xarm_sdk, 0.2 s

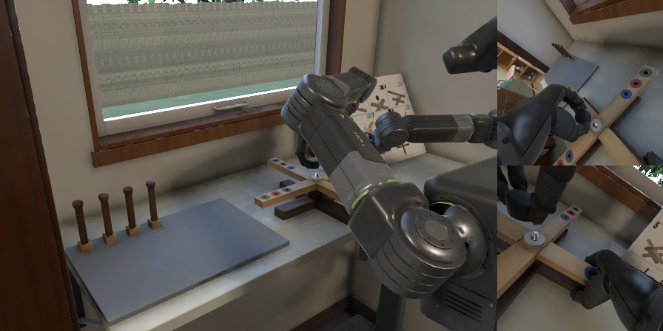R 539 -118 899, -1 18 -98, 99 10 0, 30, tips 15 23 124, 21 68 125, 4 69 125, -13 68 121, -27 65 109. L 528 3 1009, -1 0 -100, -21 -98 0, 23, tips 15 -26 124, 24 -64 125, 6 -64 125, -10 -43 56, -22 -42 51. Base. Camera -246 672 1406, 79 -48 -37, -52 -85 -1
right.set_servo_cartesian([538.9, -117.9, 899.4, 179.8, -10.3, 96.0])
right.set_gripper_position(266)
right.move_thumb(14.7, 23.3, 124.1)
right.move_index(20.6, 68.2, 125.5)
right.move_middle(4.1, 68.6, 125.1)
right.move_ring(-12.5, 68.4, 121.2)
right.move_little(-27.3, 64.9, 109.2)
left.set_servo_cartesian([527.7, 3.0, 1008.6, -179.9, 0.3, -12.2])
left.set_gripper_position(205)
left.move_thumb(15.3, -26.2, 124.1)
left.move_index(24.1, -64.1, 125.5)
left.move_middle(6.3, -64.5, 125.1)
left.move_ring(-10.1, -43.3, 55.7)
left.move_little(-22.1, -41.8, 51.1)
base.move(0.0, 0.0, 0.0)

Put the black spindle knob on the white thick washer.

right.set_servo_cartesian([539.0, -118.4, 899.2, 179.7, -10.1, 95.8])
right.set_gripper_position(135)
right.move_thumb(17.3, 57.2, 112.2)
right.move_index(20.0, 48.1, 119.3)
right.move_middle(4.9, 59.4, 121.4)
right.move_ring(-12.1, 64.1, 120.0)
right.move_little(-27.2, 65.1, 109.1)
left.set_servo_cartesian([529.3, -13.7, 1009.8, -180.1, -0.2, -9.2])
left.set_gripper_position(76)
left.move_thumb(18.2, -48.5, 117.4)
left.move_index(22.1, -52.3, 121.9)
left.move_middle(5.7, -55.8, 121.4)
left.move_ring(-10.2, -43.5, 55.4)
left.move_little(-21.7, -41.8, 51.3)
base.move(0.0, 0.1, 0.0)
